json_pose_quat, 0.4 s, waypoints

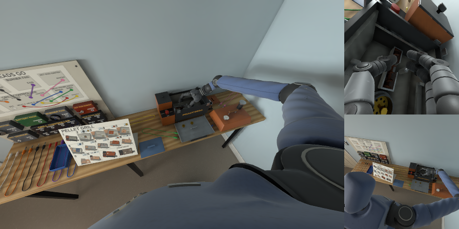R 810 -291 95, 11 81 -57, 86 21 46, 21, tips 0 -22 176, 15 21 178, -15 21 178. Base. Head -14 52. Camera 130 -28 851, 60 -15 -79, -25 -97 0
{"arm": {"position": [0.810, -0.291, 0.095], "rotation": [0.190, -0.467, -0.753, -0.422], "gripper": 0.021, "thumb": [0.000, -0.022, 0.176], "index": [0.015, 0.021, 0.178], "middle": [-0.015, 0.021, 0.178]}, "base": [0.000, 0.000, 0.000], "head": [-0.251, 0.901]}

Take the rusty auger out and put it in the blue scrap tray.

{"arm": {"position": [0.807, -0.290, 0.046], "rotation": [0.185, -0.475, -0.750, -0.421], "gripper": 0.022, "thumb": [0.000, -0.023, 0.176], "middle": [-0.015, 0.022, 0.178]}}
